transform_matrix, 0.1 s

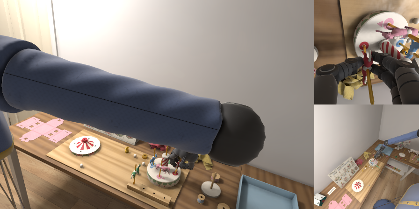R 787 -396 883, 25 34 -91, -27 92 27, 10, tips 0 -17 176, 15 15 178, -15 16 178. Base. Camera 16 -803 1645, 71 54 -45, 64 -76 10
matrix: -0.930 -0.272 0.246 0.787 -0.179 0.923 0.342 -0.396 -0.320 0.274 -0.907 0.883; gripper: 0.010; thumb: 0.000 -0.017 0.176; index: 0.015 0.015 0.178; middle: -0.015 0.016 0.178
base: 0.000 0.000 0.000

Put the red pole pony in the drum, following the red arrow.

matrix: -0.931 -0.271 0.246 0.786 -0.179 0.923 0.341 -0.389 -0.319 0.274 -0.907 0.871; gripper: 0.005; thumb: 0.000 -0.014 0.175; index: 0.015 0.013 0.177; middle: -0.015 0.012 0.177
